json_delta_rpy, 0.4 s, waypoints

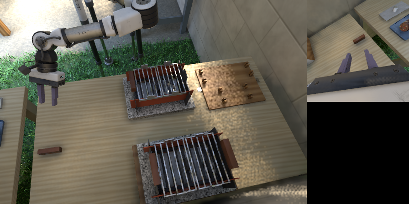R 754 -261 179, 65 -27 -71, -38 -92 0, 40. Base. Camera 1128 62 824, -42 11 -90, 19 98 3

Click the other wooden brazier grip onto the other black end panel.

{"arm": {"position": {"x": 0.2, "y": 0.8, "z": 0.2}, "rotation": {"roll": -0.2, "pitch": -0.1, "yaw": 0.2}}, "base": {"forward": 0.0, "left": -41.2, "turn_left": 0.0}}
